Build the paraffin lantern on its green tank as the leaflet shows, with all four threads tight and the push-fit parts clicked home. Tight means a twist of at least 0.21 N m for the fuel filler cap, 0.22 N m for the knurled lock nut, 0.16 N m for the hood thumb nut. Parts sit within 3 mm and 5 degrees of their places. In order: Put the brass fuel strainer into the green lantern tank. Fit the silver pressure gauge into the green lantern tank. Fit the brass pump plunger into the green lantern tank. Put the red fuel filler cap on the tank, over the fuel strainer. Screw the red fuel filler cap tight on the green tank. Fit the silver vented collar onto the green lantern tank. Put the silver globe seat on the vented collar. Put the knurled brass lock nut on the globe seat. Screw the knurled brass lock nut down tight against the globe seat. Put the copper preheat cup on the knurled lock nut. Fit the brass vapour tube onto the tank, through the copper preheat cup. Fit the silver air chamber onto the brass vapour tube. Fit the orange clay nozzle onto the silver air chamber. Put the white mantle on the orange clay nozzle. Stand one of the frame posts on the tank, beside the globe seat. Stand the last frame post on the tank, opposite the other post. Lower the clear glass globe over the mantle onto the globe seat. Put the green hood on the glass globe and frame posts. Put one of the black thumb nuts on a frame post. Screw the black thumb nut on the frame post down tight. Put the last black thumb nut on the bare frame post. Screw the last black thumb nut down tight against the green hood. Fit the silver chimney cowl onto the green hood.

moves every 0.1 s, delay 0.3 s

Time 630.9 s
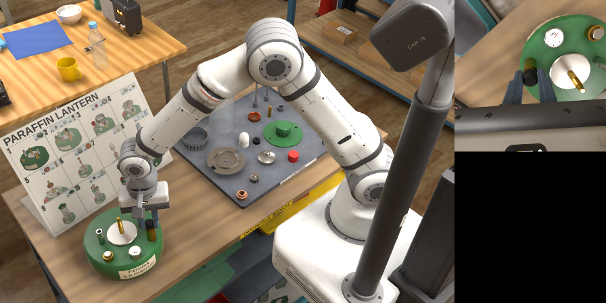C544 R455735431500600500401500487020e523613433

R500500500
hold
hold
hold
R500500500500500500510
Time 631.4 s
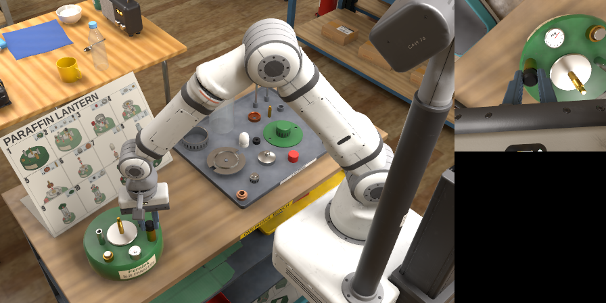C544 R455735431500600500401500487020e523613433

hold
hold
hold
hold
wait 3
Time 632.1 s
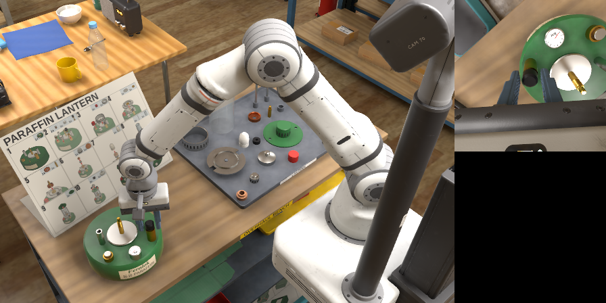C544 R455735431500600500401500487030e523613433

R500491500
R501480500
R502467501
R505460504
R514459513
R523465521500498500515
